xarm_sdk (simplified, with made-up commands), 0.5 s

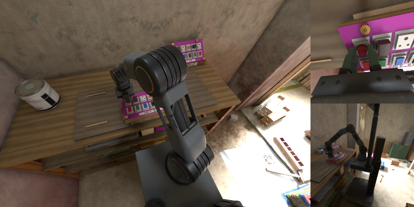R 478 174 99, 0 1 -100, -2 -100 -1, 26. Base. Camera 9 145 677, 55 -17 -82, -30 -96 0
arm.set_servo_cartesian([477.8, 174.1, 98.7, -179.6, -0.1, -1.1])
arm.set_gripper_position(231)
base.move(0.0, 0.0, 0.0)

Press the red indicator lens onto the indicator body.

arm.set_servo_cartesian([476.6, 108.7, 168.6, -179.6, -0.2, -0.7])
arm.set_gripper_position(538)
